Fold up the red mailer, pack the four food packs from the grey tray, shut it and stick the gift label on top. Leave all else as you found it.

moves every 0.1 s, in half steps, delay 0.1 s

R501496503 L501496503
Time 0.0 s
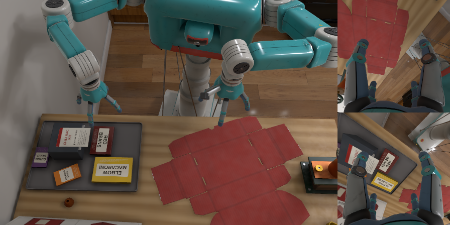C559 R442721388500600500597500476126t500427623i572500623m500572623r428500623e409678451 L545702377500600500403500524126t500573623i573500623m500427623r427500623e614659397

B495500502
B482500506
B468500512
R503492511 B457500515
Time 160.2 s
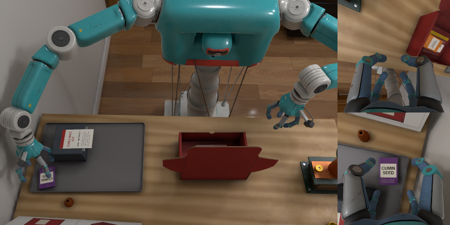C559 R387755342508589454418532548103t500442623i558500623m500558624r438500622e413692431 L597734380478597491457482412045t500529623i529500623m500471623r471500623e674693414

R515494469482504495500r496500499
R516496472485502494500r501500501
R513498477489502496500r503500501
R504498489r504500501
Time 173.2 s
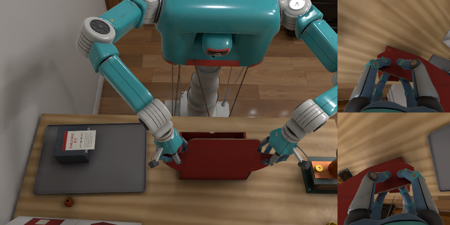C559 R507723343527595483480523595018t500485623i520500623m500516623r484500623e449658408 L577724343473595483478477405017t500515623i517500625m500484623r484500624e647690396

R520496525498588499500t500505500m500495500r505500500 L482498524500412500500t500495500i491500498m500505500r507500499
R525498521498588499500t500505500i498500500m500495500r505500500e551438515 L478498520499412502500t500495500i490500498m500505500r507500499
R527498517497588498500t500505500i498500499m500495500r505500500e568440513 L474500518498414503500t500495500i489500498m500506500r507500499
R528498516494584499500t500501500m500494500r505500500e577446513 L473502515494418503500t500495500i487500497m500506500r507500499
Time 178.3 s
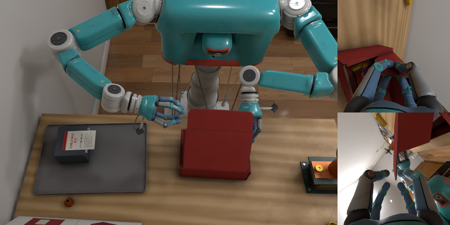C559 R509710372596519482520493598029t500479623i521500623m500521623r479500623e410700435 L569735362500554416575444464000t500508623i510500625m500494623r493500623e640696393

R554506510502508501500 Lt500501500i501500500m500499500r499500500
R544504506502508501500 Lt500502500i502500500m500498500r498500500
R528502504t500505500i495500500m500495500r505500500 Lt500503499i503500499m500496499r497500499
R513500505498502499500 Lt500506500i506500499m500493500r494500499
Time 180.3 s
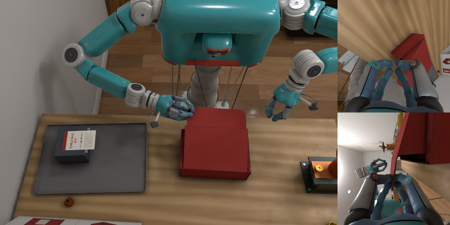C559 R521741389593509465516577562000t500491620i506500623m500505622r488500621e414734453 L592726382472593476502476403012t500513623i513500623m500488623r487500623e676676418

R502534505451500518500 L506482515505546498500t500498499i497500499m500503499r503500499
R500508500455502516500t500512492i470500474r524500483 L498484515501544498500t500491495i488500493m500512493r513500493
R499488493459504516500 L490484517497544501500t500499500i500500501m500499500r500500501
R499476486463504514500 L483486518496542503500t500495498i492500496m500508496r508500496
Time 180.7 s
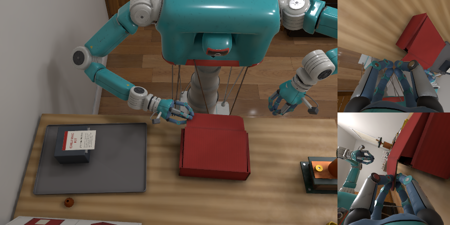C559 R521747390592508462505595532000t500492620i506500623m500505622r487500621e417740457 L592723385467594490468479408002t500508621i507500620m500493620r493500620e676677419

R499472481466504511500 L479486518496540503500t500498499i496500498m500505498r504500498
R497472480471502511500 L474486518495540504500t500501501i501500501m500499501r500500501
R497472480475502509500 L470486517494540506500t500501500i499500500m500500501r501500500
R497474477476502505500t500511493i469500473m500472475r524500484 L465488517494538506500t500502502i503500502m500498502r498500502
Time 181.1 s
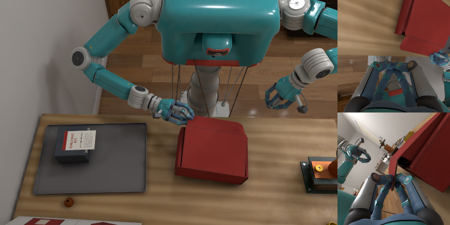C559 R521741386591507459497599510000t500492620i506500623m500505622r487500621e417739454 L587720389462593498442474423004t500509622i508500621m500492621r492500622e674678416

R497474477480500503500 L464490515493534505500t500498499i497500498m500504498r504500498
R497474480485500503500 L464490512490532506500t500492496i489500494m500512493r512500493
R500470488498500499500 L465490510490530506500t500500501i501500501m500499501r498500501
R500464496531498490500 L466492508490528506500r497500502
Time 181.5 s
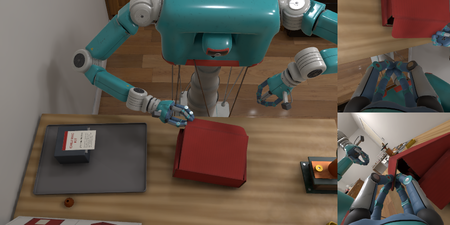C559 R520735381591503458496600500000t500492620i506500623m500505622r487500621e418739451 L578718392458591503423467445002t500508622i507500621m500492622r493500621e669680410

R499462502556496486500i469501472m500471474r524501484 L466492504488526505500i503500502
R498468503566496484500 L466492504488524505500e476496482
R499470502564498483500t500507496i479500485m500481486r515500491 L468494505488522505500e479498484
R501470498554498485500t500501499i496500498m500496498r502500499 L468494505488522505500
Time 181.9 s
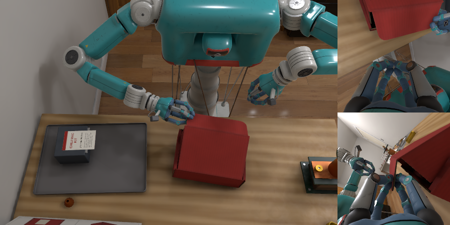C559 R520729381592509463507592540000t500492620i506500623m500505622r488500621e413725443 L571717393456590504417460461006t500510623i510500623m500490623r490500623e664680406

R502468497545498484500t500499500i501500500m500501500r498500500 L466494504488522505500
R499470497541498484500t500498500i502500500m500502500r497500500 L464494503488522505500
R491472500535498487500t500497500i503500500m500503500r497500500 L461494504488520505500
R476478507522498494500t500493500i508500499m500508499r493500500 L463494505486520504500
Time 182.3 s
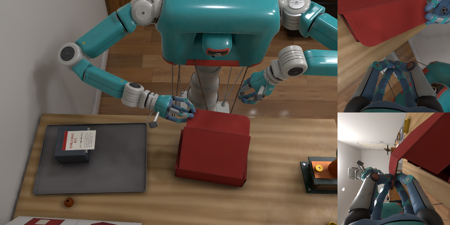C559 R520723380594509468517571569005t500489621i509500624m500508623r485500622e412720441 L563716393453588503413455480006t500510623i510500623m500490623r490500623e658681402

R464484512511500497500t500485502i520500499m500517500r484500501 L463494505486518504500
R455488514505500496500t500488502i521500498m500517500r483500501 L460494505486516504500
R452490503501500503500t500495502i512500499m500509501r492500501 L460496503487516502500
R453492478496498519500t500491501i510500500m500512501r491500501 L460496503487514502500
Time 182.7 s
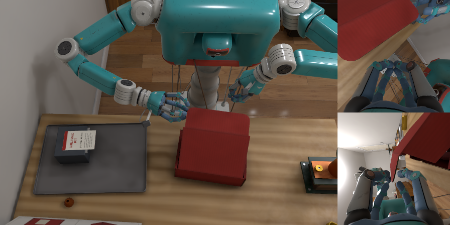C559 R512720382595509469518564575032t500476622i526500622m500522623r471500623e408719449 L554715394451587501413451496006t500510623i510500623m500490623r490500623e650682398

R455492450490496534500i505500501 L460496503485512503500
R460492420483494550500t500484500i512500501m500516500r486500500 L460496503485510503500
R466492405480492560500t500495500i504500501m500506500r495500500 L464498503488508500500
R478492403479488562500t500490500i510500500m500511500r489500500 L480498503
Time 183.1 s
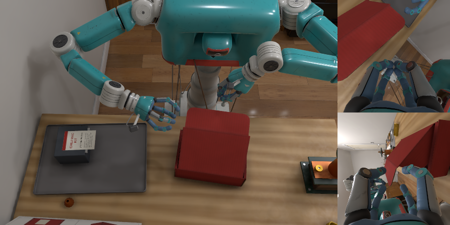C559 R501719366587539470490573567059t500464623i536500623m500536624r460500623e410705438 L544715394450586496414450511006t500510623i510500623m500490623r490500623e643681395

R496500404479484557500t500493500m500508500r494500500
R515508403480482556500r497500500 L502496501499500502500
R530516409481480554500 L502498501
R543520423482480549500
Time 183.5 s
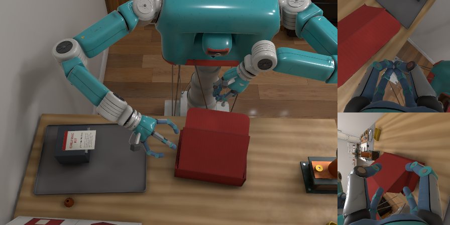C559 R503722344568569473450569552072t500457623i543500623m500543624r456500623e425697416 L544715394449586495414450511006t500510623i510500623m500490623r490500623e642681394

R550522443486480542500i501500500
R556520465489480535500 L501496503
R566518480492482530500
R577518486497484526500
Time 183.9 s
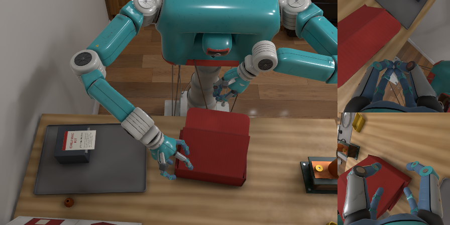C559 R513727335552582476428557539073t500457623i543500623m500543623r456500623e443693403 L544715394449586495414450511006t500510623i510500623m500490623r490500623e642681395

R588520490499484522500
R597520490499486518500
R586516493499488513500
R547506499
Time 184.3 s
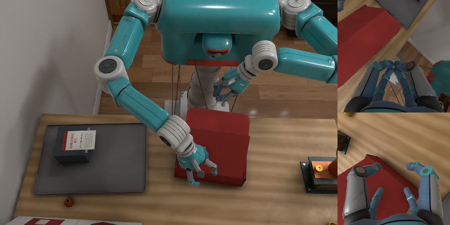C559 R533732332541589481415545529073t500457623i543500623m500543623r456500623e465691396 L544715394449586495414450511006t500510623i510500623m500490623r490500623e642681395

hold
hold
hold
R489512515498508499500 L501514489496506500500
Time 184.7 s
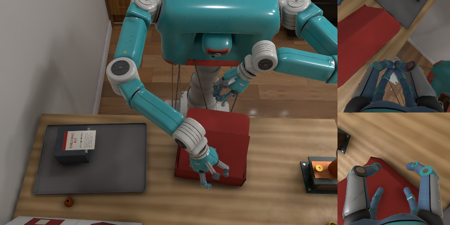C559 R536733332540590481414543528073t500457623i543500623m500543623r456500623e467691396 L544715394449586495414450511006t500510623i510500623m500490623r490500623e642681395

R475524528497516501500 L503530479493512501500
R475522525497514501500 L500536479493514501500
R488514518498510499500 L502534485493510501500
L502532492492506502500
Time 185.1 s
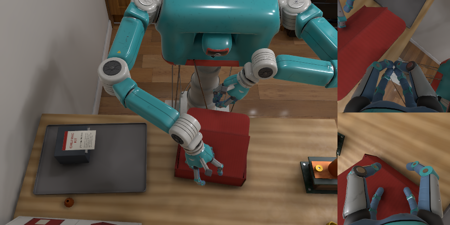C559 R532737336538589476417544535073t500457623i543500623m500543623r457500623e458693398 L544722390449586496416451521006t500510623i510500623m500490623r490500623e643686394

R497504505 L500530496490504501500
Rr497500500 L500530496490502501500
Rr496500500 L499530497487500502500i505500502
Rr494500501 L500528496487498502500i506500503
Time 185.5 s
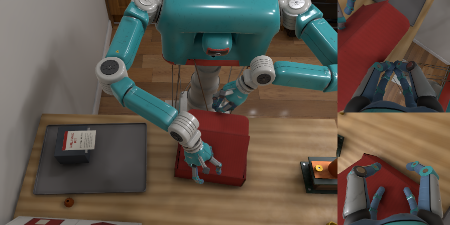C559 R532738337538589475418545536073t500457623i543500623m500543623r460500623e457693398 L544729389447584491417451527007t500510623i505500621m500490624r490500623e644690395

L499528493487498502500i507500503
R498504503r493500501 L499528490488498500500i508500503
R500504504r492500501 L500528488490498501500i509500503
L499526486490498501500e502514501
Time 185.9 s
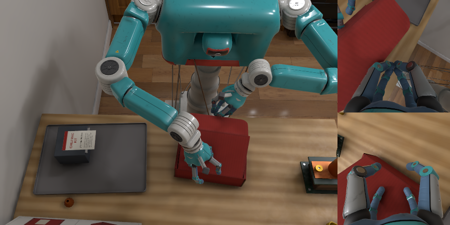C559 R532738337538589475418545536073t500457623i543500623m500543623r460500623e457693398 L544735388446582483417453531007t500510624i506500622m500490624r490500623e645694395

Rr490500501 L498524483490500501500i510500504e502512501
L497524480490500501500i511500504
Rr489500500 L498522478489498503500
Rr488500500 L497520477489498503500i512500504
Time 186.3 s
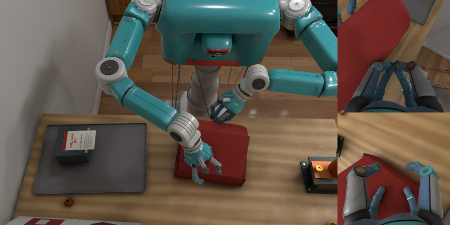C559 R532738337538589475418545536073t500457623i543500623m500543623r460500623e457693398 L543741385445580477418454534007t500510624i507500622m500490624r490500623e645698395

L497516477490500501500
R500504504r487500500 L497512477490500501500i511500504
Rr487500500 L497508477490498501500i511500504
Rr486500500 L497506480490498501500
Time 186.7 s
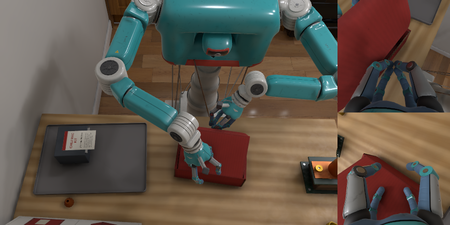C559 R531738337538589475418545536073t500457623i543500623m500543623r459500623e457693398 L543745381444577471419455538007t500510624i510500623m500490624r490500623e645701396

Rr486500500 L497506480490500501500
Rr486500500 L497502477490500501500i508500502
Rr485500500 L497500480492498502500i507500502
Rr485500500 L498498487i506500501
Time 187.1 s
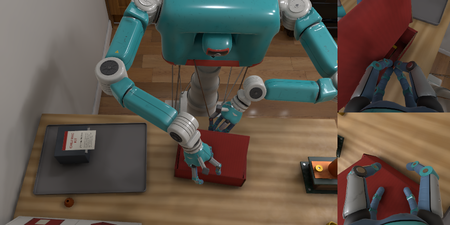C559 R531738337538589475418545537073t500457623i543500623m500543623r458500623e457693398 L542747376443575465419457541007t500510623i513500625m500490624r490500623e645704396

Rr486500500 L498496495i504500501
hold
Li503500501
hold
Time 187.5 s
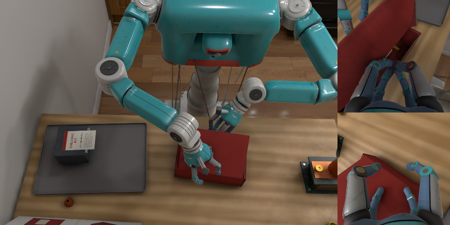C559 R531738337538589475418545536073t500457623i543500623m500543623r456500623e457693398 L542747375443574464419457541007t500510623i513500624m500490624r490500623e645704396

Li502500501
L500494500498500499500i502500501
R499504506 L497492498496500500500i502500501
R497506505499498502500 L496492495492500502500i502500501
R497508505 L496492495487500502500
